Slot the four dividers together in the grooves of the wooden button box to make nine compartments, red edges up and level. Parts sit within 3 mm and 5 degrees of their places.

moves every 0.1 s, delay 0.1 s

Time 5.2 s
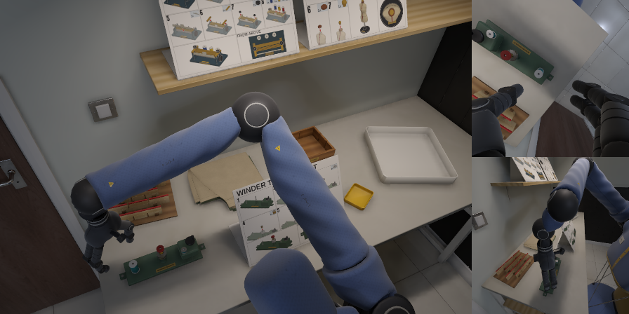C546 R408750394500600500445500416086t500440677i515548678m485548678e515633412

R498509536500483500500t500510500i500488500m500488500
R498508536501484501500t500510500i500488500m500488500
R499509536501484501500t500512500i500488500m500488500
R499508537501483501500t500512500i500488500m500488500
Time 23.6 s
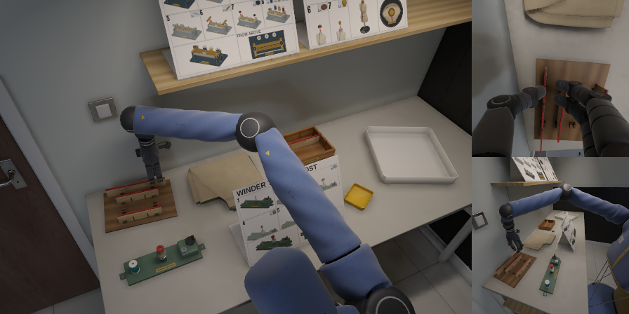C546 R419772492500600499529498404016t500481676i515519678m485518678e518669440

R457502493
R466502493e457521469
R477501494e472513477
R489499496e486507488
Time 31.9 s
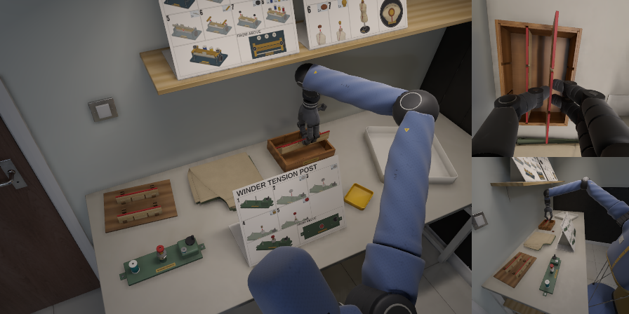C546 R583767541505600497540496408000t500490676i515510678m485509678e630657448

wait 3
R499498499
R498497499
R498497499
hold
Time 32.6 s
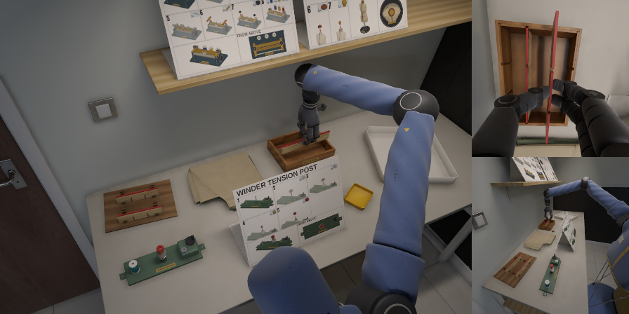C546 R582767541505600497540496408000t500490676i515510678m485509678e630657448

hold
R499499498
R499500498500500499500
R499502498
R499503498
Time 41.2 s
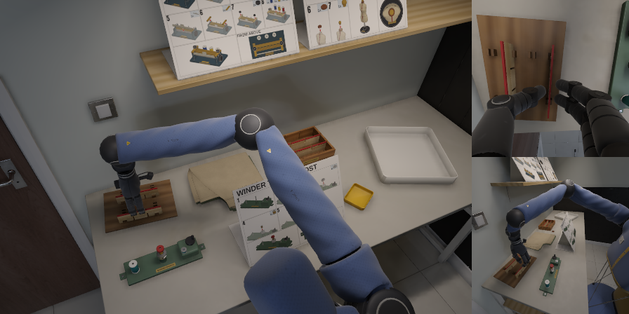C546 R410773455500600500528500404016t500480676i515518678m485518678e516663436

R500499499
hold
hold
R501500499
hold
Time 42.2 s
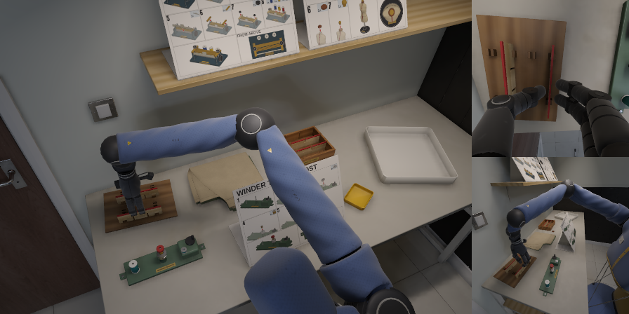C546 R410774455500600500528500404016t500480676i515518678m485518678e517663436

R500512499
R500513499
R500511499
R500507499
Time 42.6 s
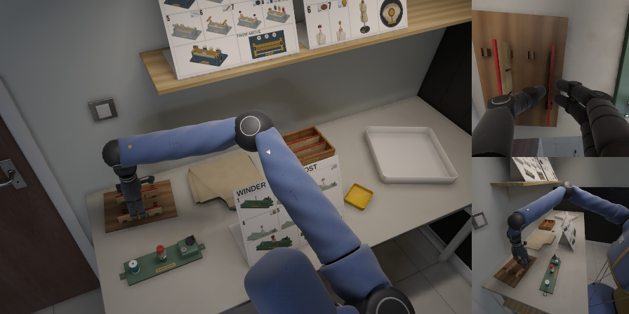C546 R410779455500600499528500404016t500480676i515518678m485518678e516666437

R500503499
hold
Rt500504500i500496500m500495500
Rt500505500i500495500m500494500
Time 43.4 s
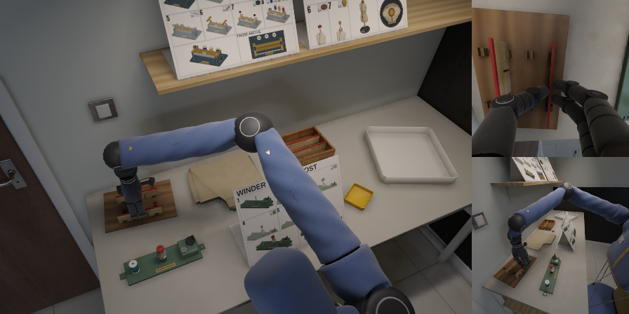C546 R410781455500600500528500404004t500486676i515513678m485512679e516667438

Rt500499500i500495500m500499499
Rt500506497i500496498m500494497
R500500499t500518491i500488494m500485493
Rt500529484i500481489m500478489
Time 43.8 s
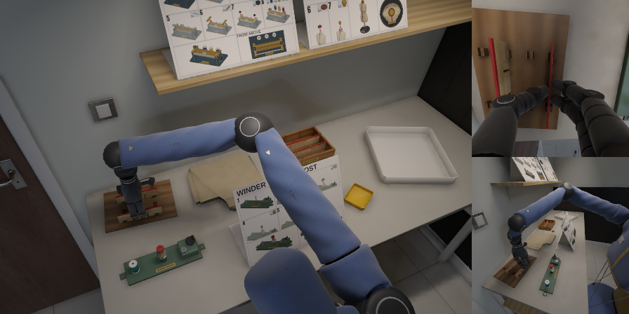C546 R410781455500600500528500404000t500487677i515510678m485510678e516667438

R500498499t500530483i500478489m500476488
R500494499
R500488499
R500481499
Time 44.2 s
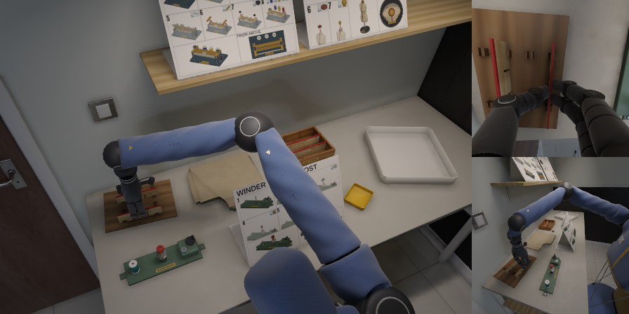C546 R410780455500600500528500404000t500489676i515509677m485509678e516667438

R500477499
R499476499
R499477498
R500482499
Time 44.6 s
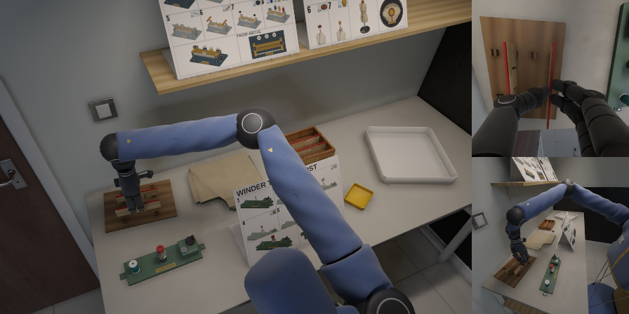C546 R410770455499600500528500404000t500489676i515509677m485509678e517662436

R500487499
hold
hold
R500499499
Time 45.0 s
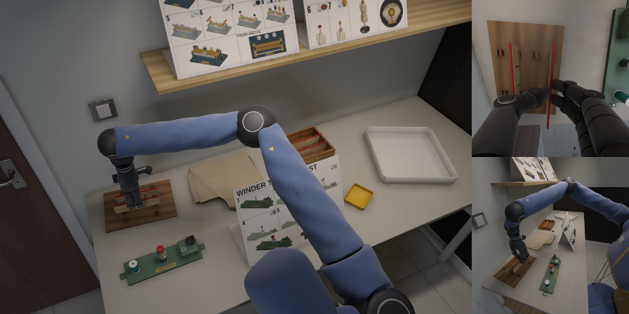C546 R410766455500600500528500404000t500489676i515509677m485509678e517659434

hold
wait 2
R507498503
R516498508e511495505
R528497514500501500500e522494511
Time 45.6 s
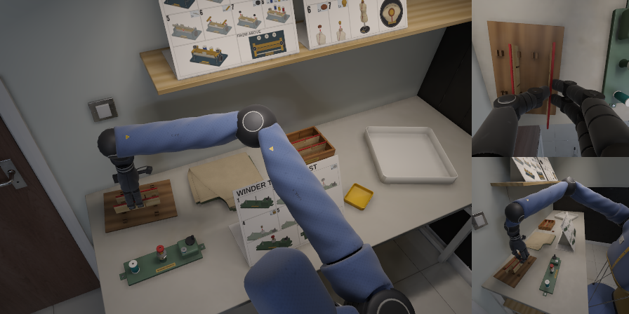C546 R411766456500600500528500404000t500489676i515509677m485509678e518659435

R536495518500502500500
R543496522500504500500
R545497524500506499500
R546498525499508499500e536493513
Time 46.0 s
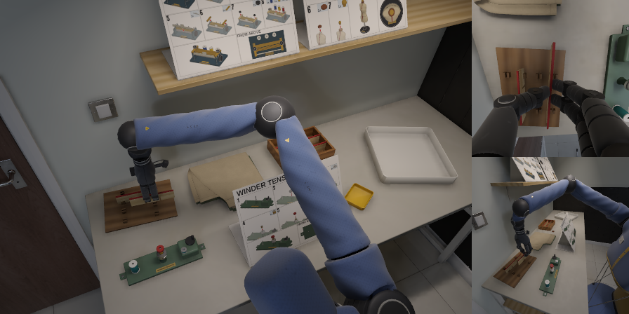C546 R426765463500600500525500403000t500489676i515509677m485509678e533656441

R545498524499510499500e535488508
R546497524499512499500e536493509
R546498524499513499500e537500512
R546499525499514499500
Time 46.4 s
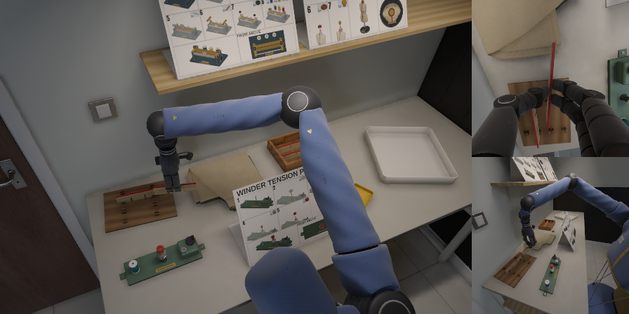C546 R446764475500600499510499400000t500489676i515509677m485509678e550652446

R546499525499514499500
R545499524499514499500
R545499523500514499500e534504508
R545499524500514499500e533503506
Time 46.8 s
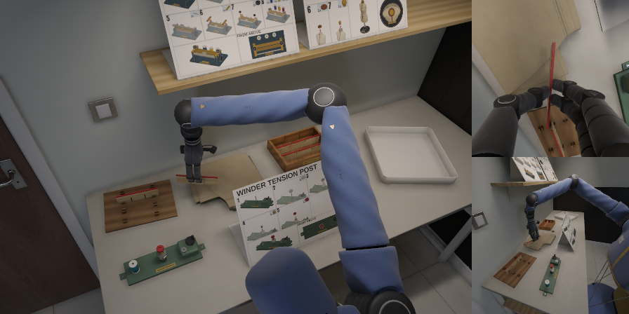C546 R467765486500600497488497401000t500489676i515509677m485509678e569653452

R545498525499514499500
R546498525499514499500
R546499524499514499500
R546498524499514498500e529505503
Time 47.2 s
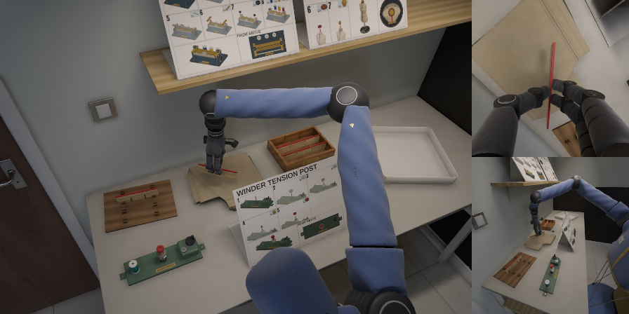C546 R488765497500600496467496406000t500489676i515509677m485509678e585655454

R545498524500513498500e527504502
R544498524500514499500e527506502
R546499525499514499500e527508501
R546498525499514499500e522501498
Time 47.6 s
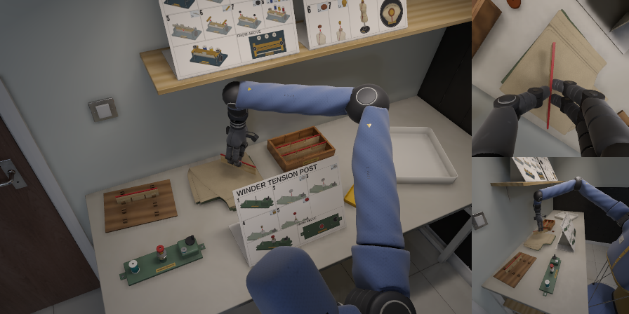C546 R508765508500600494448495415000t500489676i515509677m485509678e600657455

R545498524500514499500e518494495
R544498524500514499500e518499497
R546498524500514499500e519506500
R547499525499514499500
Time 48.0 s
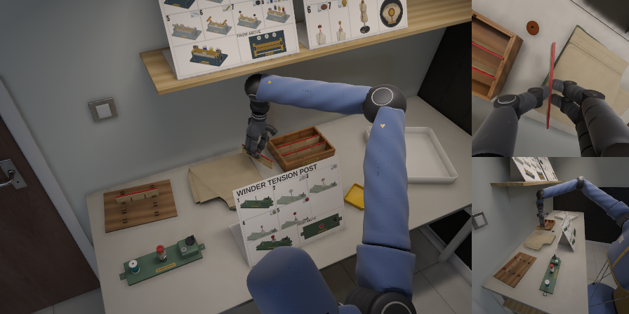C546 R529765519499600493431494428000t500489676i515509677m485509678e610656453

R546499524499514499500
R545499524500513499500
R545498524500513498500e511508501
R545497525500511498500t500527484i500478488e507507501
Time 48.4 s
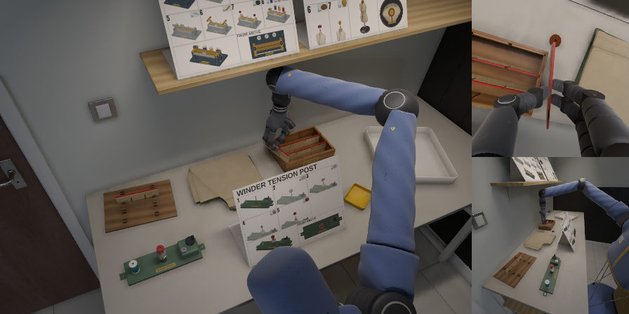C546 R550765530498600492417493444000t500489676i515509677m485509678e620660452

R545498525500509499500e506508502
R545499524500508499500e504509503
R545499524500506499500e501510504
R541499522500503499500e498510504
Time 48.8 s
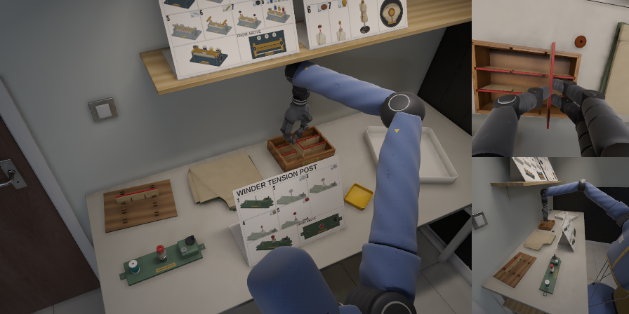C546 R571765542497600491410494458000t500489675i515509677m485509678e624662452

R536500519e495510505
R527501514501501499500e494509506
R517501508
R508499503
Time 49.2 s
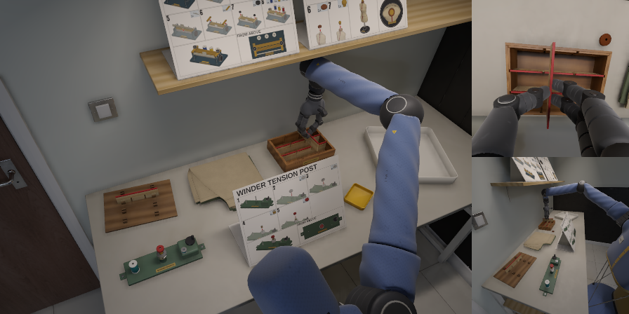C546 R587766550497600491408493461000t500489675i515509677m485509678e625665454

R502498500
hold
hold
hold
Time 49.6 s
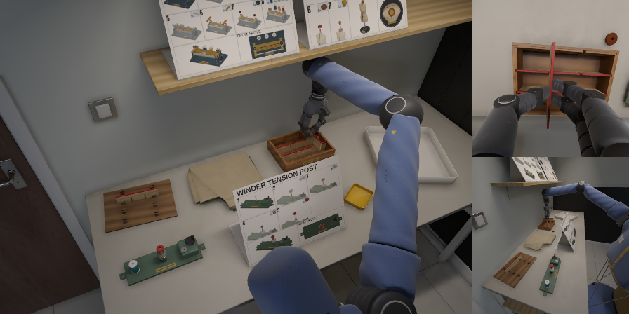C546 R589766552497600491408494461000t500489675i515509677m485509678e625665454

hold
R499498498
R498497498
hold
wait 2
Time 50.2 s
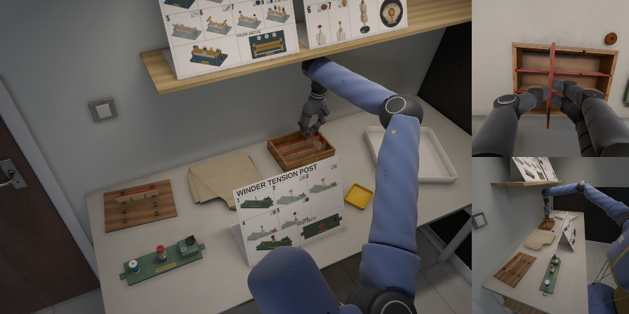C546 R589766552498600491408494461000t500489675i515509677m485509678e625665454

R500499498
R501501498500500501500
R500502498
R500503498500500501500
R499503499
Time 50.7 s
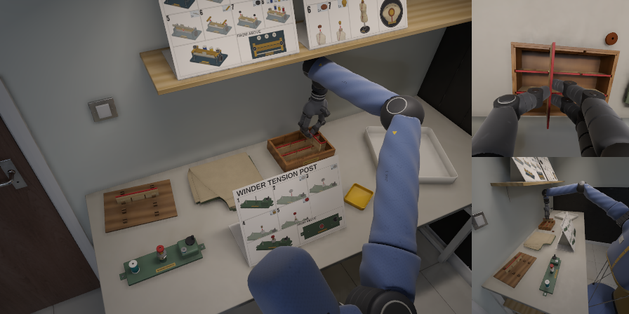C546 R589767552497600491408493461000t500489675i515509677m485509678e625665454

R500503499
R499502500501500500500
R499502500502500501500
R499502498502500501500
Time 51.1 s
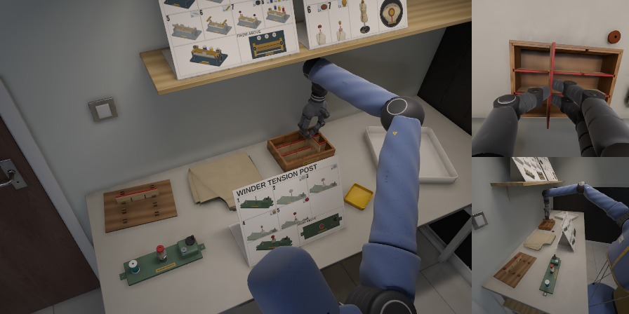C546 R589769552496600492408493461000t500489675i515509677m485509678e626667454

R501502497503500501500
R500502497503500501500
R500502497503500502500
R500503497
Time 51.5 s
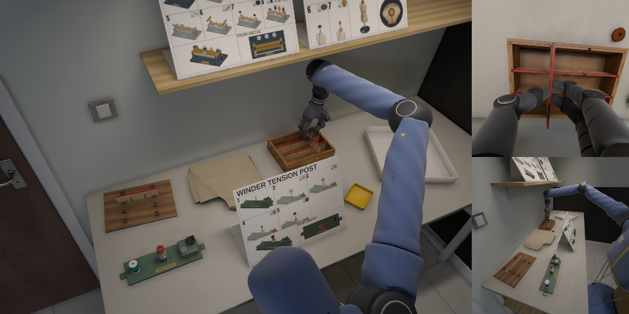C546 R589771552495600496408493461000t500489675i515509677m485509678e632668453

R501503497502500501500
R499504497
R499504498
R500504498
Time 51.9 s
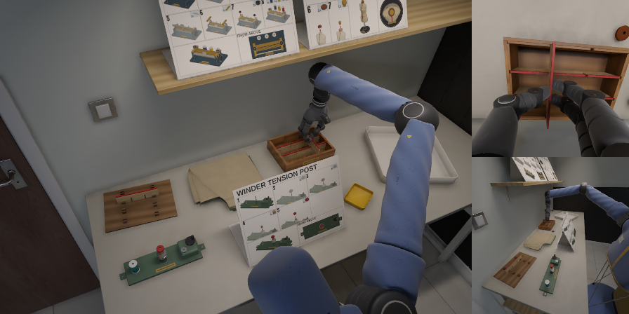C546 R589773551493600498408493460000t500489675i515509677m485509678e636669451

R500503498
R500503498
R500504499t500527485i500477488m500475487
R500504499
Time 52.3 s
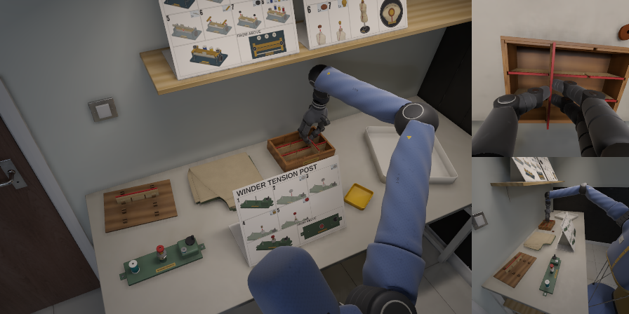C546 R589776551493600498408493460000t500489675i515509677m485509678e637670452

R500504498
R500504498
R500504498
R499504498
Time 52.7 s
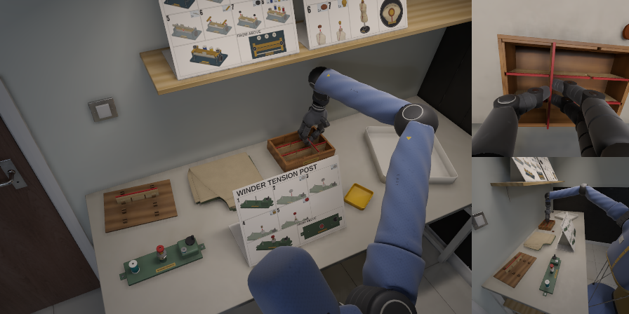C546 R589778551493600498408493460000t500489675i515509677m485509678e637671452

R499504498
R500504498
R500503498
R500502498
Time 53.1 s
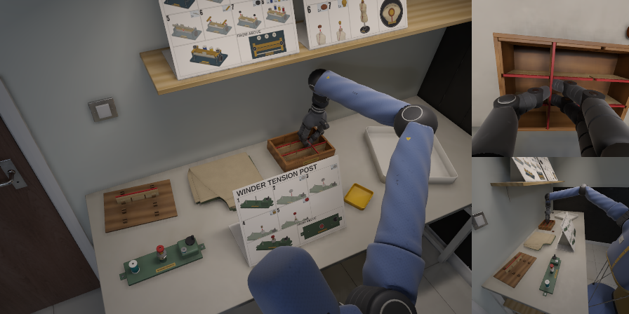C546 R589781551493600498408493460000t500489675i515509677m485509678e638673452

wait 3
Rt500514494i500488495m500487495
Rt500501500i500499500m500499500
Rt500499500i500501500m500501500
Rt500498500i500503500m500503500
Rt500497499i500503499m500503499
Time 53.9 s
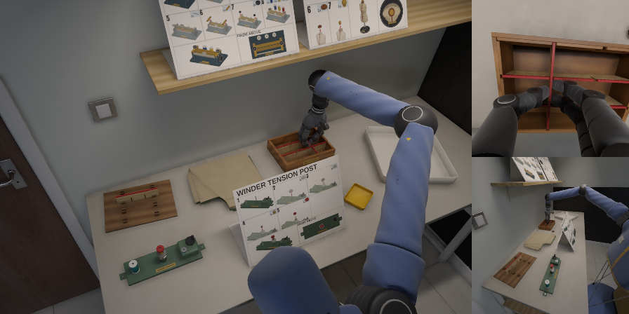C546 R589781551493600498408493460001t500488676i515511678m485510679e638673453

Rt500494499i500506499m500508499
R499498499t500493500i500507500
Rt500495501i500508501m500505500
Rt500498501i500506501
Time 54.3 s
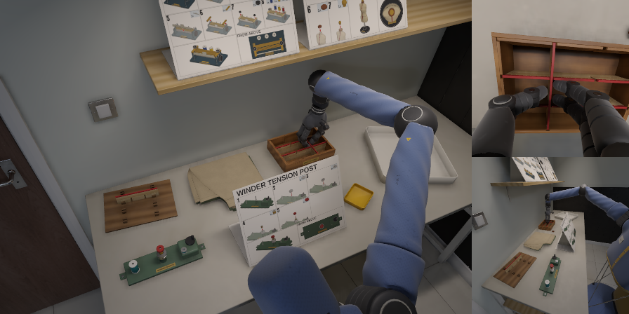C546 R589782551493600498408493460011t500482675i515516677m485517678e638673453

Ri500502501
R500493498i500499500
R499485498
R492479495i500498500e491491500
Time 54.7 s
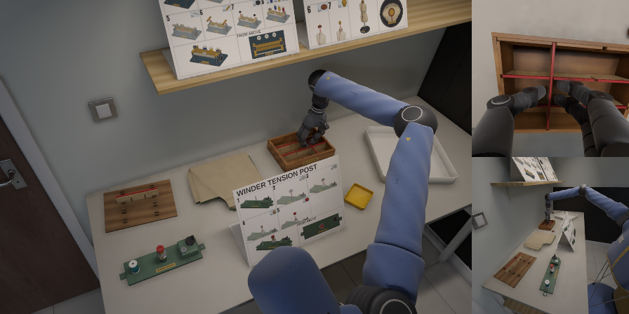C546 R589781551493600498408493460017t500480676i515520678m485518678e638673452

R479478488
R467482480500499500500
R458490476500497500500
R454496474500494500500e486494503
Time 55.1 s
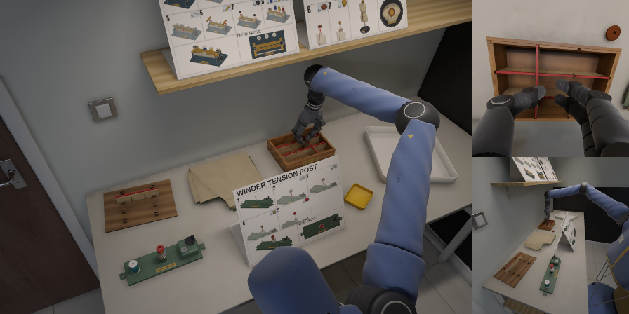C546 R581773547493600498409493460016t500480676i515518678m485518678e637668451

R452498473500492499500
R451497472500490500500
R452498472500488500500
R453498472500486500500e479496505
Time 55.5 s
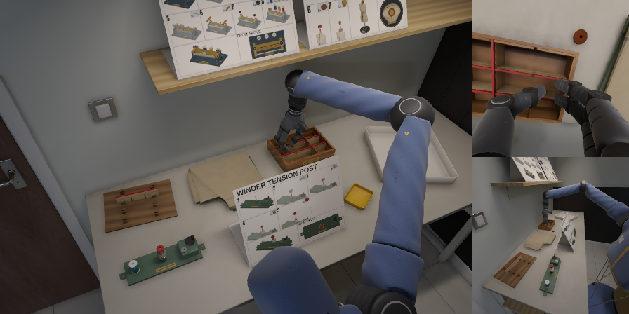C546 R560772536495600498414494450016t500480676i515518678m485518678e631664451

R453498473500486500500e477494504
R452498473500486501500e475495504
R452498473500485501500
R452498473501485500500
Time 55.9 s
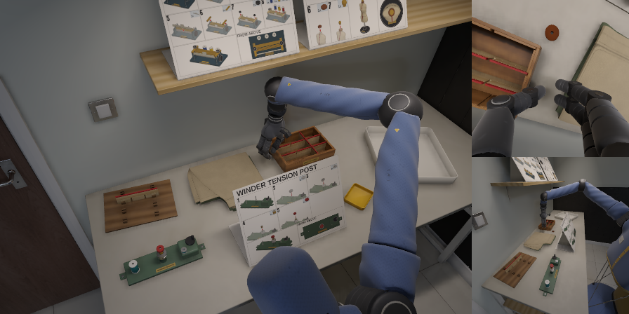C546 R539772524496600497426495432016t500480676i515518678m485518678e621661453

R452498474501486500500
R452499475500486500500e467496504
R451499475500485500500e464495503
R451499475500485500500e462497503
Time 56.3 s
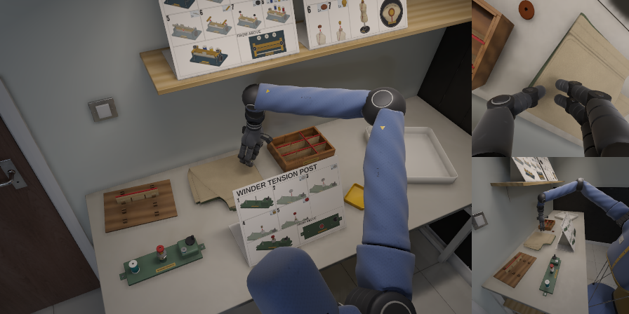C546 R518772514497600498443496418016t500480676i515518678m485518678e608658454

R451498476500486500500e463498502
R451498477501486500500e461498501
R450498477501485500500e459498499
R450498478501485500500e458499498
